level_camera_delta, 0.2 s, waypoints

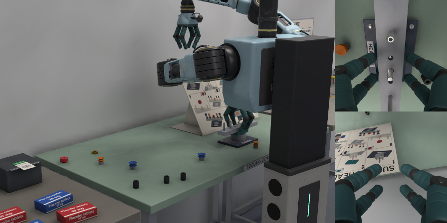R 82 229 2013, 0 100 0, -80 0 -60, 27, tips 19 -21 131, 19 22 131, -19 22 131, -19 -21 131. L 285 534 1854, 0 100 0, -72 0 69, 41, tips 19 29 130, 19 -28 131, -19 -29 131, -19 29 131. Base. Camera 602, 0 25 97, 100 0 0

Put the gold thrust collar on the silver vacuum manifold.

R500500500500500500501i500500500m500500500r500500500 L474446493500501500501t500500500i500500500m500500500r500500500 B501500500
